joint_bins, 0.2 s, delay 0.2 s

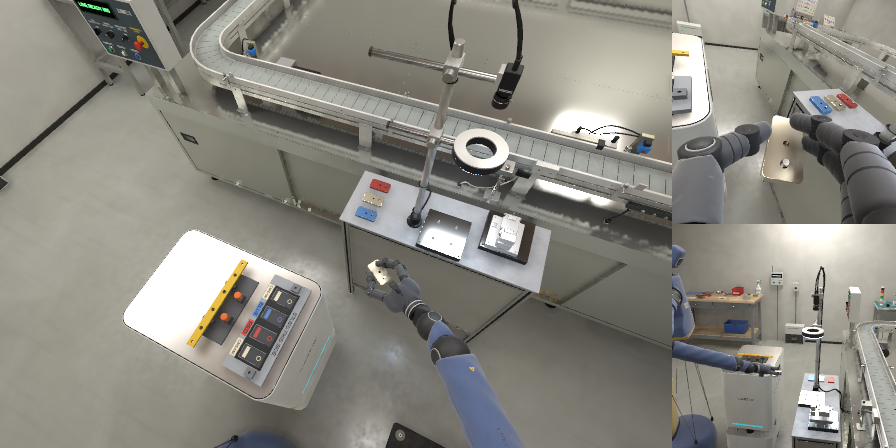R joints 29 77 -57 101 -5 12 143, 791 -474 84, 71 56 -42, 68 -71 20, 28, tips 0 -26 175, 15 16 175, -15 32 179. Torso joints 851. Base. Camera 362 -465 1111, 49 12 -86, 13 -99 -7

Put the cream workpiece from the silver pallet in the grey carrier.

131 120 127 130 117 134 115 22 128 128 128 128 128 128 128 128 128 128 128 128 128
